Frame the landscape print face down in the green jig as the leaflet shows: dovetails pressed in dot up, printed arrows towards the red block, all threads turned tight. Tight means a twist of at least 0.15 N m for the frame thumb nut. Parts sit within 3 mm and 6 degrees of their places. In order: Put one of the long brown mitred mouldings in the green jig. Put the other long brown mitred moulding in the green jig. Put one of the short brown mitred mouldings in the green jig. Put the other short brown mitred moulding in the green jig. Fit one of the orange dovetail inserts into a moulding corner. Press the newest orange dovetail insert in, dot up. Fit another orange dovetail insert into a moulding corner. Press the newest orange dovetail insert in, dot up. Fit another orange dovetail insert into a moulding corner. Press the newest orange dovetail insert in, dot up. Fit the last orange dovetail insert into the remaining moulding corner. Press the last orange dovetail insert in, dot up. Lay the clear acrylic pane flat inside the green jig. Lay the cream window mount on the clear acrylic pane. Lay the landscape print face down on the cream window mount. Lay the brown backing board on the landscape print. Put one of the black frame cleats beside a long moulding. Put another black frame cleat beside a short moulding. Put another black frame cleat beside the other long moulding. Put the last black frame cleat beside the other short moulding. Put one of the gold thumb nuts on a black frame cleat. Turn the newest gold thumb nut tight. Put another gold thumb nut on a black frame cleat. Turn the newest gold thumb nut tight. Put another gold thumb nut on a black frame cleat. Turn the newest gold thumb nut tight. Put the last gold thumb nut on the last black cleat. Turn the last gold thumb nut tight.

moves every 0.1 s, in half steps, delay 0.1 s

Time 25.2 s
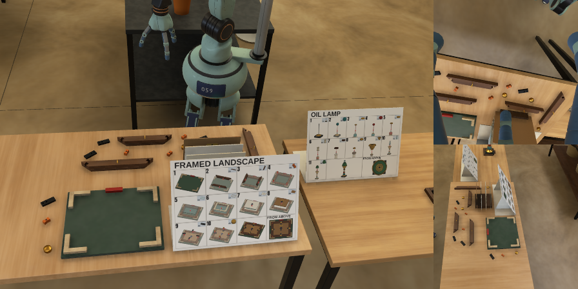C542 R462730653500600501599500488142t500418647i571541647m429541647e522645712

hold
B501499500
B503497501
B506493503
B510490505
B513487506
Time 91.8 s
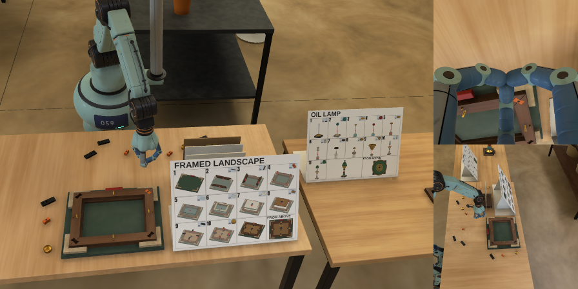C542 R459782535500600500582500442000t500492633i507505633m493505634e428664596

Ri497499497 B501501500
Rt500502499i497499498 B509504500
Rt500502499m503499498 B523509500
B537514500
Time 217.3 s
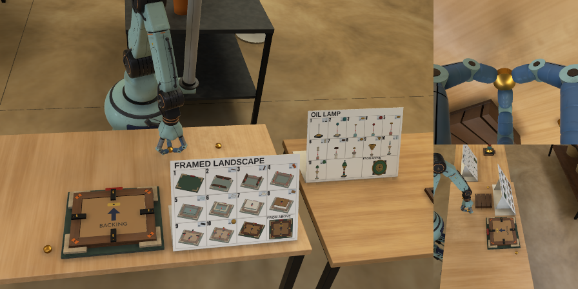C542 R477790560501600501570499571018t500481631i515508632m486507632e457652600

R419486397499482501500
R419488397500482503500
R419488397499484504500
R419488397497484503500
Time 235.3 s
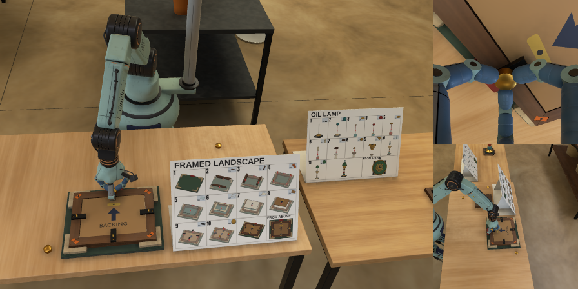C542 R434791506500600501414501450019t500482631i515509632m485508632e441671570

R500498500500608500500
R500498500500608500500
R500498500500610500500
R500500500500610500500
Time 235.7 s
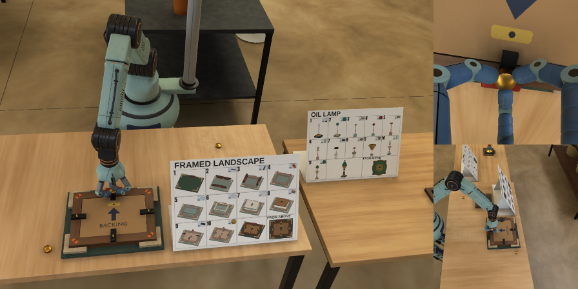C542 R434791506500600501404500529019t500482631i515509632m485508632e441671571

R500500500500608500500
R500498500499606501500
R500498500499596501500t500503498i496498497m503498498
R500500500500578500500t500500499i499500500m501500500
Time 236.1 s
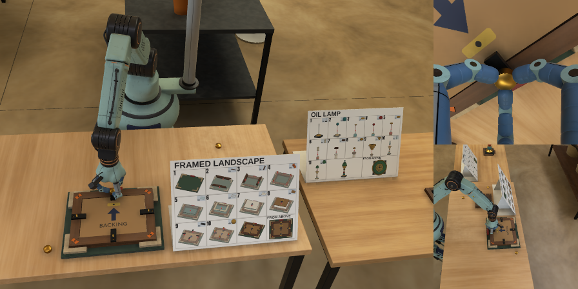C542 R434791506500600500455500589019t500482631i515509632m484508632e441671571

Rt500498500i502501500m498501500
R500500500500486500500t500496500i503502500m497501500
R500500500500438500500
R501500501500406500500
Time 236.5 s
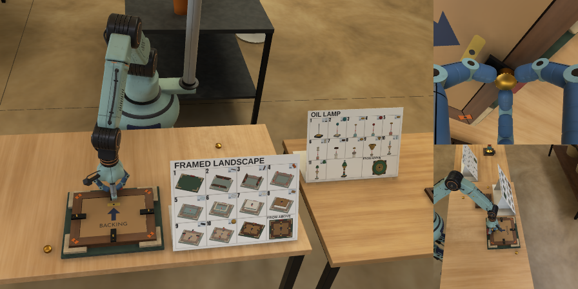C542 R434791506500600500466500594025t500479631i517510632m482510632e441670571

R501500501500390500500i501501500m499501500
R500500500500386500500t500499501i501501500
R500500500500384500500
R500500500500384500500
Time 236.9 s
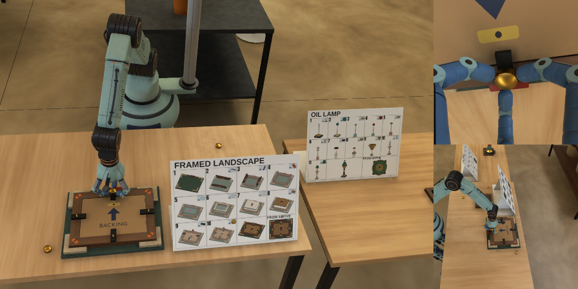C542 R434791506500600500408500539028t500478632i519511632m481511632e441670571

R500500500500384500500
R500500500500384500500
R499500501500384500500
R499500501500386500500
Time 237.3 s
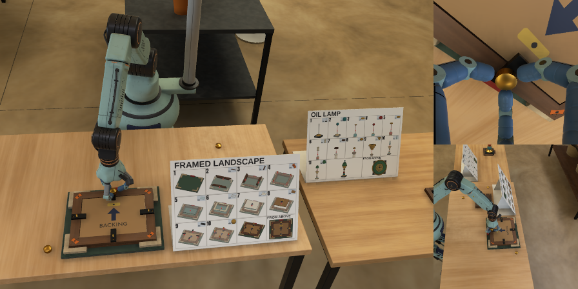C542 R434791506500600500412500453029t500477632i519512632m481511632e441670571

R500500500500384500500
R501500499500384500500
R500500500500384500500
R500500500500384500500
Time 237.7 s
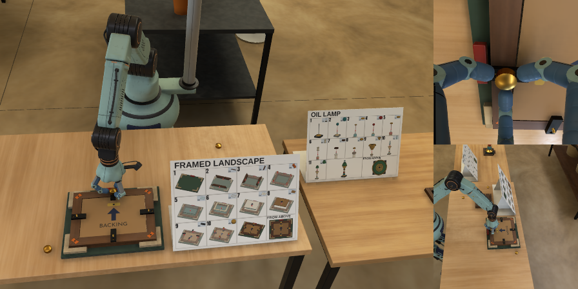C542 R434791506500600500480500402029t500477632i519512632m481511632e441670571

R500500500500384500500
R500500500501386501500
R500500500501384501500
R500500500500384500500
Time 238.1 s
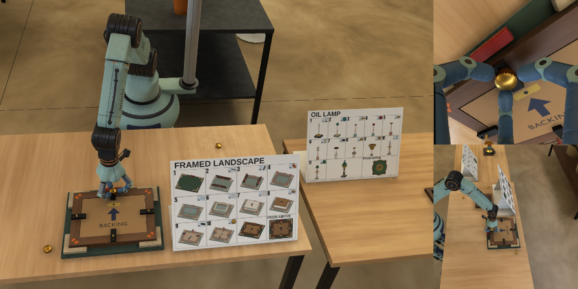C542 R434791506500600501563501422029t500477632i519512632m481511632e441670571

R500500500500384500500
R500500500500382500500
R500500500500384500500
R500500500500384500500
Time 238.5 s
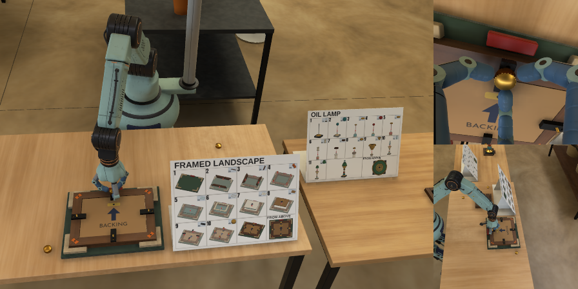C542 R434791506500600501600500499029t500477632i519512632m481511632e441670571

R500500500500384500500
R500500500500384500500
R500500500500398500500t500505500i496497500m504498500
R500500500500420500500
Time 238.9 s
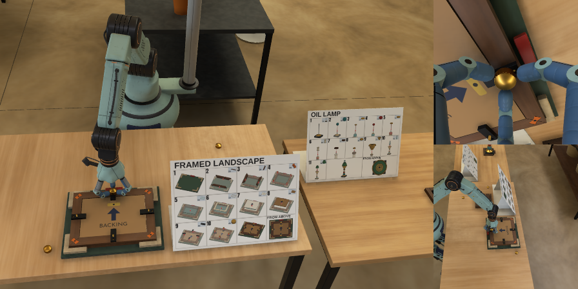C542 R434791506500600501566499575029t500477632i519511632m481511632e441671571

R500500500500450500500t500505500
R500500500500478500500t500503498i496498497m504498497
Rt500507494i490494492m510494492
R500500500t500510493i486491489m515492489
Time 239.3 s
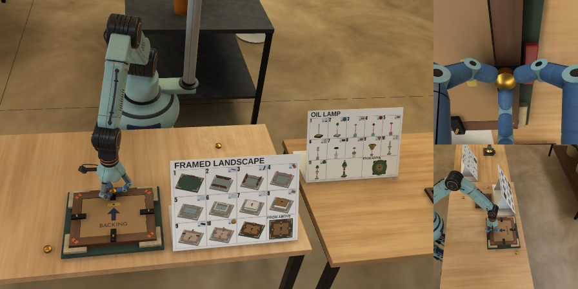C542 R434791506500600501539499592020t500482632i516509632m484509632e441671571

Ri488492491m513493491
R500498500500510500500t500508495i488493492
R500498500500524500500i489493492m512494492
R500498500500550500500m511494493
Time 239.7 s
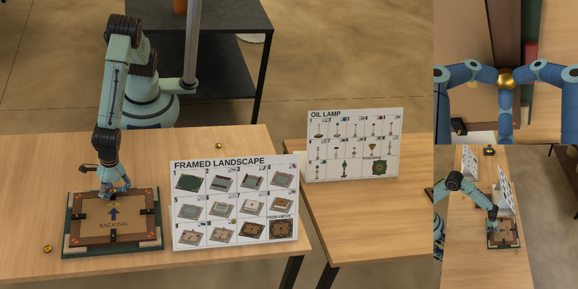C542 R434791506500600501544499590019t500483631i515508631m485508631e441671570

R500498500500582500500t500507496i489494493
R500498500499602501500m510494493
R500498500499608501500i490495494
R500498500500610500500t500506496m509495494
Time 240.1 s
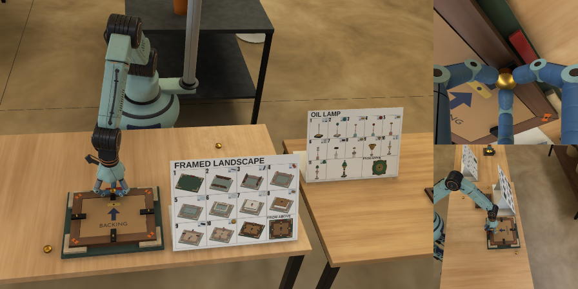C542 R434791506499600501589500546019t500482631i515508631m485509631e441671571

R500498500500608500500
R500498500500608500500i491495494
R500498500500608500500m508495494
R500500500500608500500i491496494
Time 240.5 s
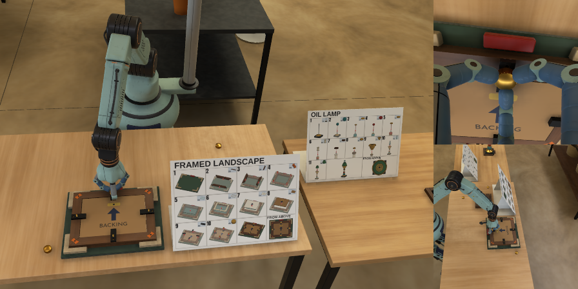C542 R434791506500600501594501466019t500483631i516508631m485509631e441671571

R500500500500610500500t500505497m508494495
R500500500500608500500
R500500500500608500500
R500498500500608500500
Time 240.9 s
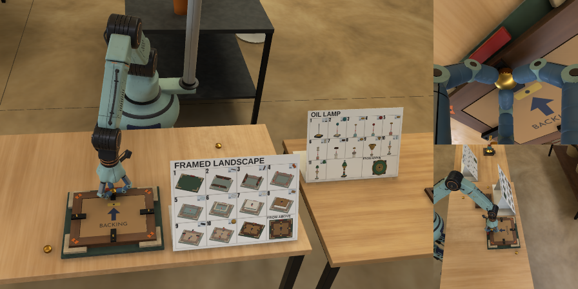C542 R434791506500600501539501408019t500482631i515508631m485509631e441671570

R500498500499608499500
R500500500499608499500
R499500501500608500500
R500500500500610500500
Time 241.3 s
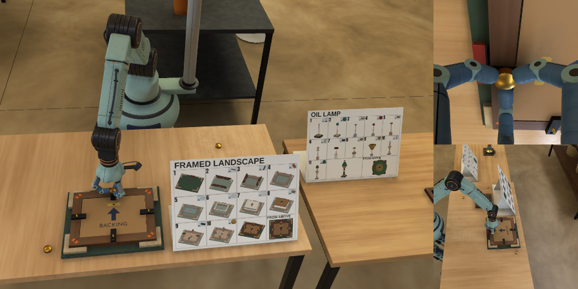C542 R434791506500600500460500409019t500482631i515508631m485509631e441670571

R500500500500610500500
R500500500500608500500
R500500500500608500500
R500500500500608500500
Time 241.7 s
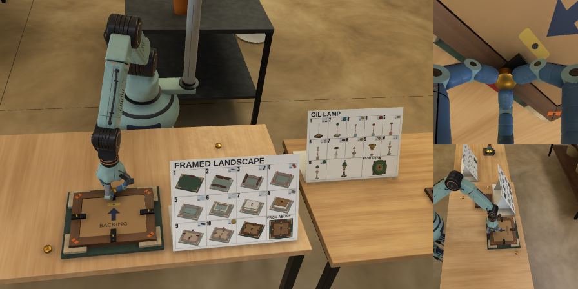C542 R434791506500600501405500468019t500482631i515508631m485509631e441671571

R500500500500608500500
R500500500500610500500
R500500500500610500500
R500500500500608500500
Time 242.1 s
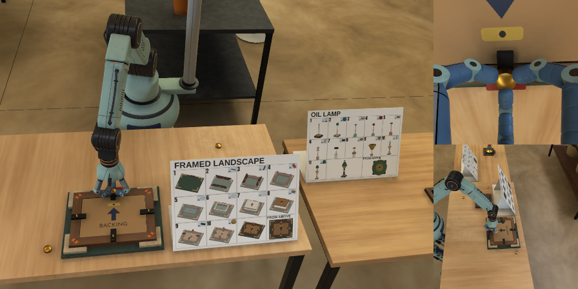C542 R434791506500600501413500548019t500482631i515508631m485509631e441671571

R500500500500606500500
R500500500500596500500t500503498i495498497m504497497
R500500500500576500500t500501500i499500500m501500500
Rt500498500i502501500m498501500
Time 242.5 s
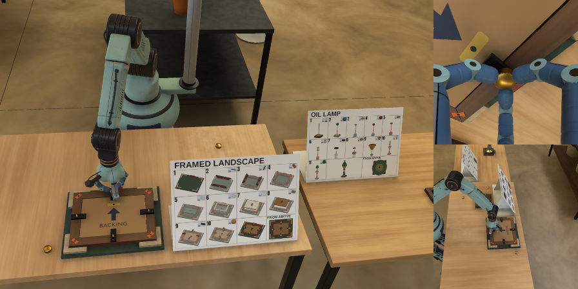C542 R434791506500600501469499595019t500482631i515508631m485509631e441671571

R500500500500486500500t500496500i503502500m497501500
R500500500500440500500
R500500500500406500500i501501500
R500500500500388500500m499501500
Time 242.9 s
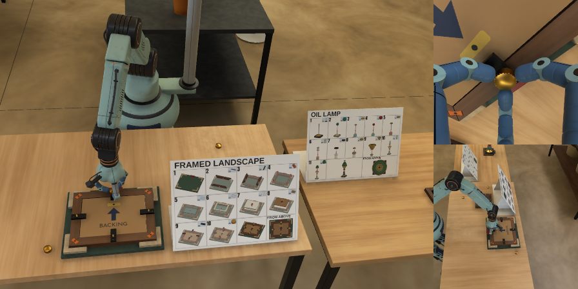C542 R434791506500600501450499586026t500478632i518510631m482510632e441671571

R500500500500384500500t500500501i501501501m499501501
R500500500500384500500m499501501
R500500500500384500500t500500501m499501501
R500500500500384500500
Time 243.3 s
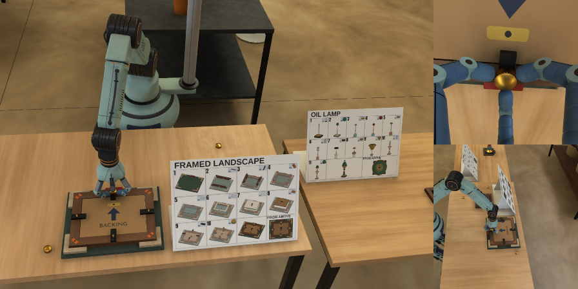C542 R434791506500600501401500517028t500478632i519511632m481511632e441671570

R500500500500384500500
R500500500500384500500
R500500500500384500500
R500500500500386500500
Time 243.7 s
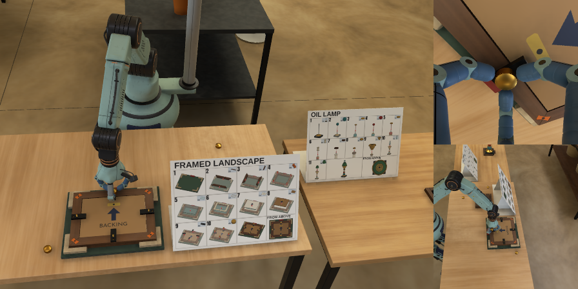C542 R434791506499600500425500434028t500478633i519511632m481511633e441671571

R500500500501386499500
R500500500501384499500
R500500500500384500500
R500500500500384500500
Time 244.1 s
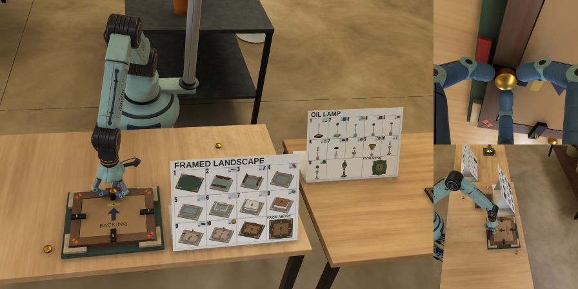C542 R434791506500600501502501400028t500478633i519511632m481511633e441671571

R500500500500384500500
R500500500500384500500
R500500500500384500500
R500500500500384500500
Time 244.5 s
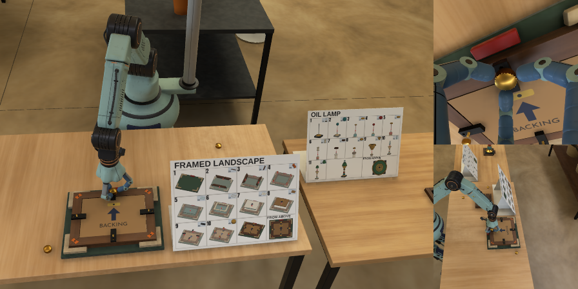C542 R434791506500600501578500438028t500478633i519511632m481511633e441671571

R500500500500384500500
R500500500500386500500
R500500500500386500500
R500500500500384500500
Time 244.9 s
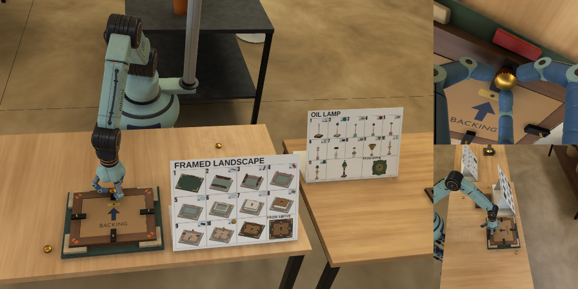C542 R434791506500600501598500521028t500478633i519511632m481511633e441671571

R500500500500384500500
R500500500500398500500t500505500i496498500m504497500
R500500500500420500500
R500500500500450500500t500505500i496498500m504497500
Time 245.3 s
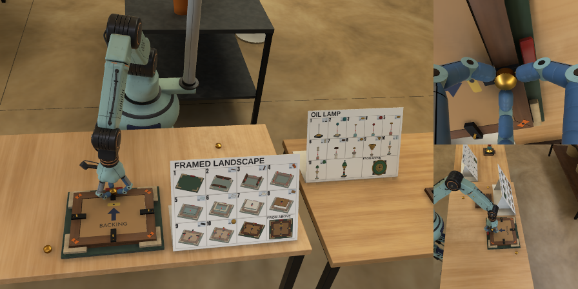C542 R434791506500600501553499585024t500480633i518510632m482510633e441671570

R500500500500478500500t500499500i496498500m502499500
Rt500506495i491494494m510495493
Rt500514490i482489485m520490484
Rt500520485i476486476m526486476
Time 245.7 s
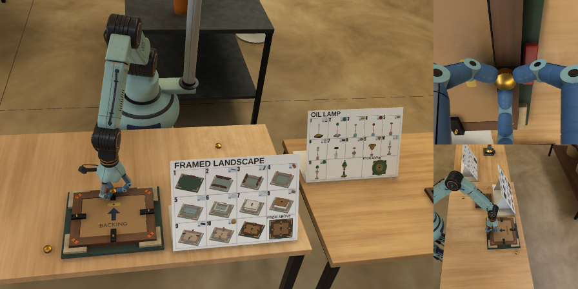C542 R434791506500600501539499592019t500482632i515509632m484508632e441671570

Ri477486478m525487478
R500498500497502500500t500518487
R500498500500516500500m524486478
R500498500500538500500i477487479m523487479
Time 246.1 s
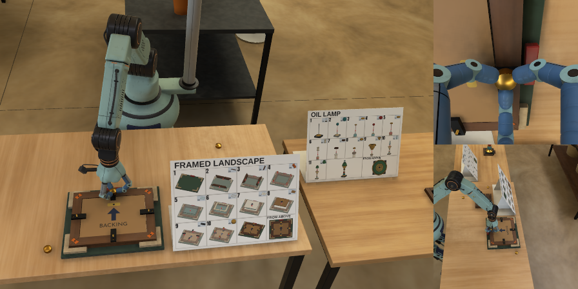C542 R434791506500600500541500591018t500483632i515508632m485509632e441671571

R500498500500570500500
R500498500500600500500t500517488i478488480m522487480
R500498500500614500500t500515490i480489483m520488483
R500498500500614500500t500516488i478488480m522487480
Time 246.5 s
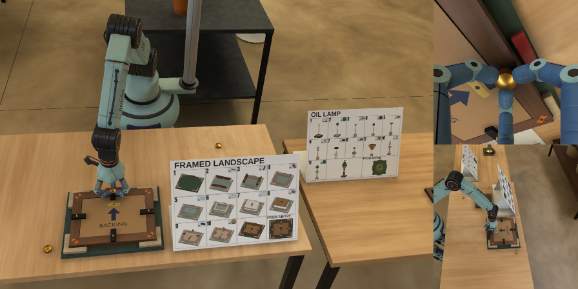C542 R434791506500600501585500552018t500483632i515508632m485509632e441671570

R500498500500616500500m521487481
R500498500500616500500i478488481
R500498500500618500500
R500498500500616500500
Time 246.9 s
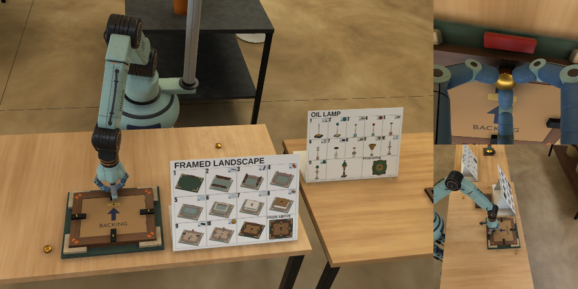C542 R434791506500600500594500467018t500483632i515508632m485508632e441671570

R499498501500614500500
R499498501500616500500
R500498500500616500500
R500498500500616500500
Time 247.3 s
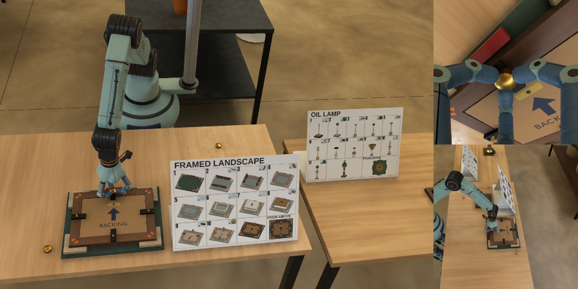C542 R434791506500600501535501406018t500483632i515508632m485508632e441671570

R500498500500616500500
R500498500500618500500
R500498500499616499500
R500498500499614499500
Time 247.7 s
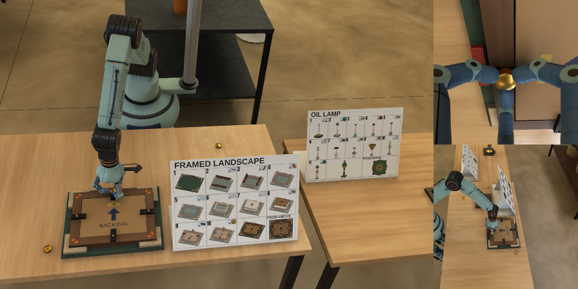C542 R434791506500600501450501413018t500483632i515508632m485508632e441671570

R500498500500602500500
R500498500500590500500
R500498500500576500500t500514490i479490482m518487484
R500498500500564500500t500512493i482492486m515489488
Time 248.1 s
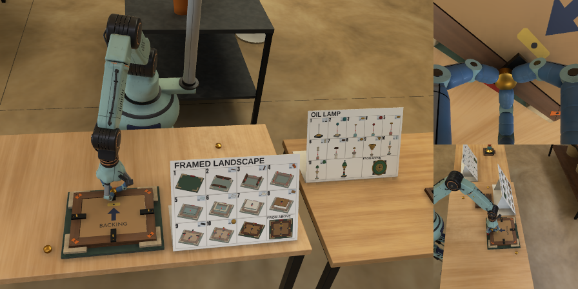C542 R434791506500600501405500470018t500483632i516507632m486509632e441671570

R500498500500558500500t500513491i480491484m516487486
R500498500500554500500t500515489i478491481m518486483
R500498500500542500500t500516489i476491480m518485482
R500498500500528500500i476492480m517484483
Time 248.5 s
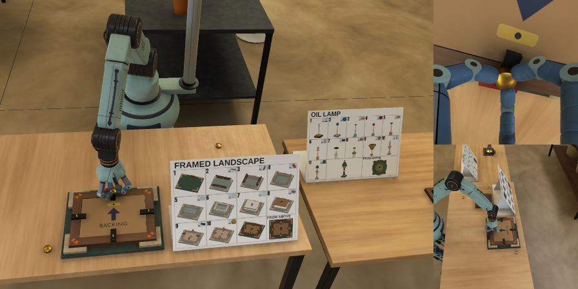C542 R434791506500600501401500511019t500482632i517506632m488511632e441671570

R500500500500496500500
Ri475494480m516482483
hold
hold
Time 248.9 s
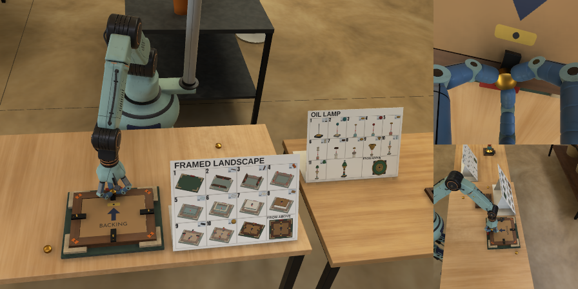C542 R434791506500600501401500511019t500482632i517506632m487511632e441671570

hold
Rt500513492i480493485m515486486
Rt500505497i491498495m506493496
Rt500499500i501500500m499500500
Rt500497500i502501500m497501500
Rt500495500i504502500m496503500
Rt500495500i503504500m494502500
Rt500497500i502505500m495501500
Rm497499500
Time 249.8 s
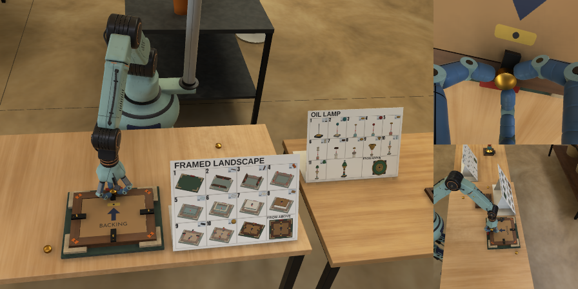C542 R434791506500600501401500512028t500477632i520508632m483513632e441671570

Ri500502500
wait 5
R500502500
hold
hold
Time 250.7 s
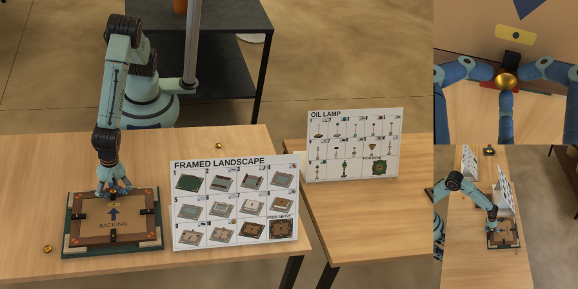C542 R434791506500600501401500512031t500476632i521511632m480512632e441671570

hold
R501480501
R507460504500496500500t500498500i502501500m498501500
R524462521500486500500
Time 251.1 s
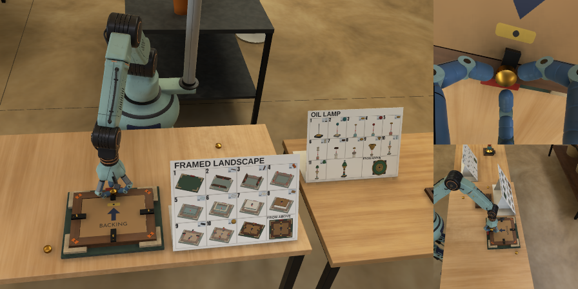C542 R434788506500600501401500511031t500476632i521512632m480512632e441670571

R545474540500474500500i501501500
R570486557500460500500
R588496573500450500500
R597502581500444500500
